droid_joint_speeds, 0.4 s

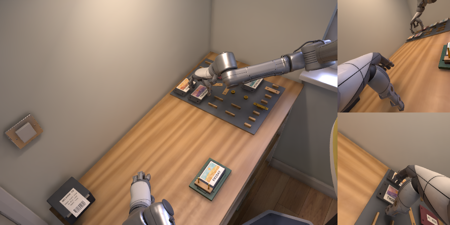R joints 4 49 -26 101 14 -58 57, 568 -459 78, 2 0 -100, 95 -32 2, 75, tips 11 5 134, 26 97 135, 7 97 135, -11 44 71. L joints 29 37 -51 93 71 -31 -21, 610 85 67, 5 -33 -94, -53 79 -31, 104, tips 9 10 133, 25 -112 135, 6 -113 135, -11 -113 131. Torso joints 905. Base. Camera 342 416 956, 28 -60 -75, -94 -33 -9

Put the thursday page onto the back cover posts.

[0.05, 0.03, 0.02, -0.25, 0.12, 0.21, -0.12, 0.27, 0.000, 0.000, 0.000, 0.000, 0.000, 0.000, 0.000, 0.000, 0.000, 0.000, 0.000, 0.000, 0.00, 0.00, 0.00, 0.00, 0.00, 0.00, 0.00, 0.00, 0.000, 0.000, 0.000, 0.000, 0.000, 0.000, 0.000, 0.000, 0.000, 0.000, 0.000, 0.000, 0.000, 0.000, 0.000, 0.000]
